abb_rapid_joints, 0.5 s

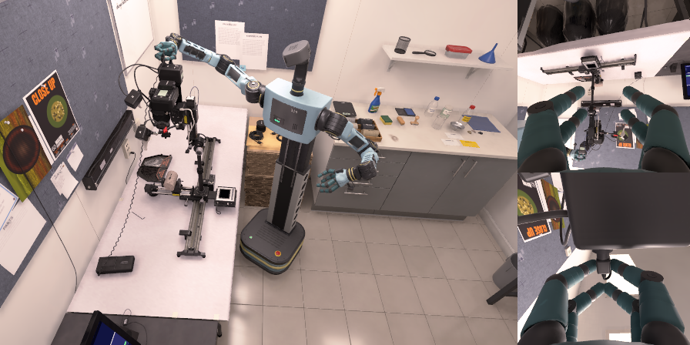R joints 76 113 -49 80 -7 64 30, 388 -544 868, 84 53 11, -53 85 2, 12, tips 18 -14 131, 19 14 130, -19 6 128, -19 -5 128. L joints -46 32 57 135 110 -94 -156, 265 300 461, 27 -74 -62, 94 34 0, 50, tips 19 33 131, 19 -33 131, -19 -33 131, -19 33 131. Torso joints 923. Base. Camera 1324 539 1461, -64 -35 -68, -55 83 8
T_ROB_R: MoveAbsJ [76.0,113.3,-49.3,79.8,-6.7,63.7,29.8], vmax, fine, tool0;
T_ROB_R: g_MoveTo 11.9;
T_ROB_R: Set_thumb [17.8,-14.3,130.6];
T_ROB_R: Set_index [18.6,13.7,130.4];
T_ROB_R: Set_middle [-18.6,6.0,127.9];
T_ROB_R: Set_ring [-18.6,-4.9,127.7];
T_ROB_L: MoveAbsJ [-46.1,32.3,57.4,135.5,110.4,-93.6,-155.8], vmax, fine, tool0;
T_ROB_L: g_MoveTo 50.2;
T_ROB_L: Set_thumb [19.0,33.2,131.1];
T_ROB_L: Set_index [18.6,-33.2,130.9];
T_ROB_L: Set_middle [-18.6,-32.6,131.2];
T_ROB_L: Set_ring [-18.6,33.1,130.6];
Set_torso [923.3];
Set_base [0.0,0.0,0.0];

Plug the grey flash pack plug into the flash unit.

T_ROB_R: MoveAbsJ [76.0,113.5,-49.6,80.0,-6.7,63.8,29.8], vmax, fine, tool0;
T_ROB_R: g_MoveTo 0.0;
T_ROB_R: Set_thumb [19.1,9.7,118.7];
T_ROB_R: Set_index [17.6,-22.4,106.3];
T_ROB_R: Set_middle [-18.6,-20.2,109.8];
T_ROB_R: Set_ring [-18.6,21.2,109.7];
T_ROB_L: g_MoveTo 50.3;
T_ROB_L: Set_index [18.6,-32.7,130.6];
T_ROB_L: Set_middle [-18.6,-32.3,131.1];
T_ROB_L: Set_ring [-18.6,33.4,130.7];
Set_base [0.1,0.1,0.0];
